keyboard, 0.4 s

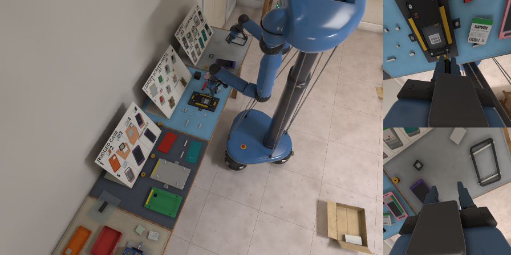R 243 1373 1611, -27 93 24, 65 -1 76, 50. L 93 1421 1144, 0 100 0, 74 0 67, 16. Base. Camera 1518, -3 85 52, 100 4 0

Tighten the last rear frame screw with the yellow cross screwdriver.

L> a1 w1 q52 x16
